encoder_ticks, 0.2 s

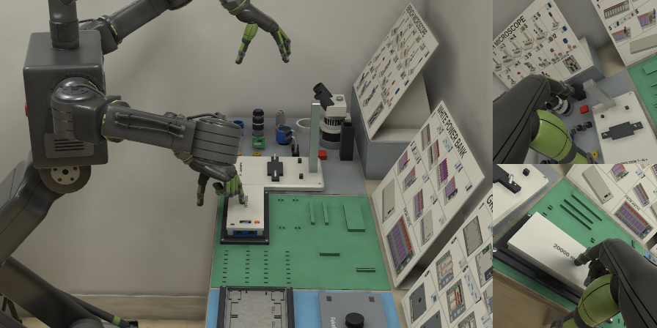R joints 89 36 -115 141 34 -97 122, 361 -124 831, 7 -1 -100, 98 -19 7, 60, tips 15 -6 124, 17 94 127, 6 43 74, -10 41 66, -22 39 60. L joints 113 28 -80 101 78 -95 71, 491 68 1116, 0 0 -100, -100 0 0, 96, tips 15 12 123, 21 -106 124, 4 -106 125, -13 -107 122, -28 -104 102. Torso joints 355. Base. Camera 112 -1842 1743, 16 89 -43, 98 -17 1
3065,2454,745,3652,2439,949,3438,60,15,-6,124,17,94,127,6,43,74,-10,41,66,-22,39,60,3330,2370,1132,3193,2937,968,2854,96,15,12,123,21,-106,124,4,-106,125,-13,-107,122,-28,-104,102,355,0,0,2048

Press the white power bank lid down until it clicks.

3104,2461,767,3666,2494,950,3429,61,15,-6,124,16,98,126,6,43,74,-10,41,66,-21,39,60,3331,2371,1132,3195,2937,968,2855,96,15,12,123,21,-106,124,4,-106,125,-13,-107,122,-28,-104,102,355,0,0,2048
